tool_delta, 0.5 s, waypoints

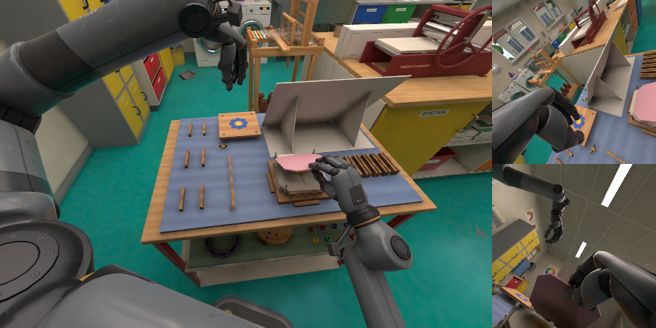R 183 373 319, -35 38 85, -11 -92 37, 0, tips 17 39 123, 24 54 125, 6 53 124, -13 51 121. L -32 207 463, -1 100 0, -47 0 -88, 20, tips 17 -29 124, 25 -65 125, 6 -65 124, -14 -65 121. Base. Head 17 48. Camera 518, 0 74 67, 100 0 0

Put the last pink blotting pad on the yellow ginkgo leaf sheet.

R498492510500499499500t504529486i498478489m500494497r500494497 L500500500500500500499i500500500m500500500r500500500 B500500500
